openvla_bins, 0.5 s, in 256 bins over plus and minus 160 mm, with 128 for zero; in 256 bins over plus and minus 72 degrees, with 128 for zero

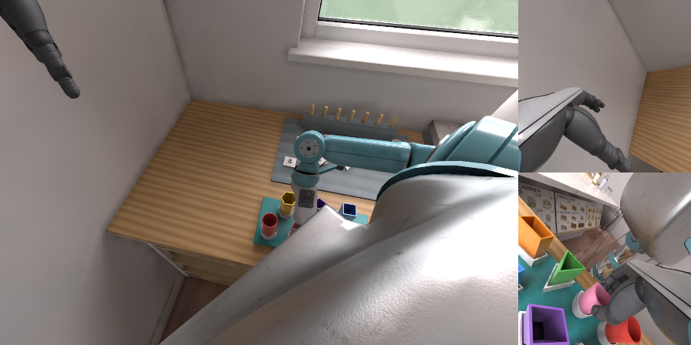R 110 142 600, -3 59 81, -13 80 -59, 24, tips 15 28 124, 21 67 125, 5 67 125. L -266 -138 299, 0 59 81, 64 62 -45, 96, tips 15 12 123, 21 -106 124, 4 -106 125. Base. Head -40 54. Camera 659, 0 -59 -81

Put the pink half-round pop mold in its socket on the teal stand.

128 128 128 128 128 128 95 126 110 132 128 141 131 129 137 130 128 128 128 128 128 128 255 128 128 128 128 128 128 128 128 128 128 128 128 128 128
